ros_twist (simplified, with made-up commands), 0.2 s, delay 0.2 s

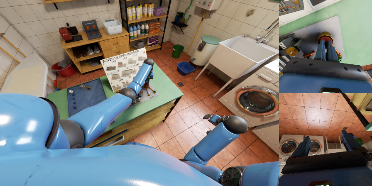R 390 -410 996, 37 -23 -90, 53 85 1, 94. L 683 80 935, 0 0 -100, 19 -98 0, 10. Base. Camera 100 16 1607, 55 13 -82, 23 -97 0

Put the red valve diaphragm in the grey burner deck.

right_twist: {linear: {x: 0.000, y: 0.000, z: 0.000}, angular: {x: 0.00, y: 0.00, z: 0.00}}
right_gripper: {position: 0.094}
left_twist: {linear: {x: 0.000, y: -0.002, z: -0.015}, angular: {x: 0.00, y: 0.00, z: 0.00}}
left_gripper: {position: 0.000}
cmd_vel: {linear: {x: 0.000, y: 0.000}, angular: {z: 0.00}}
